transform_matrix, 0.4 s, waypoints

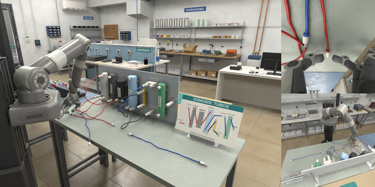R 199 571 25, -21 25 -94, -85 -53 5, 22, tips 0 -24 158, 30 122 159, 0 22 160, -30 125 157. Base. Camera 224 -1013 670, 34 89 -31, 93 -36 -1
matrix: 0.485 -0.849 -0.211 0.199 -0.812 -0.526 0.251 0.571 -0.324 0.049 -0.945 0.025; gripper: 0.022; thumb: 0.000 -0.024 0.158; index: 0.030 0.122 0.159; middle: 0.000 0.022 0.160; ring: -0.030 0.125 0.157
base: 0.000 0.000 0.000

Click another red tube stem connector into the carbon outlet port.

matrix: 0.490 -0.846 -0.212 0.198 -0.810 -0.531 0.249 0.570 -0.324 0.049 -0.945 0.004; index: 0.030 0.125 0.156
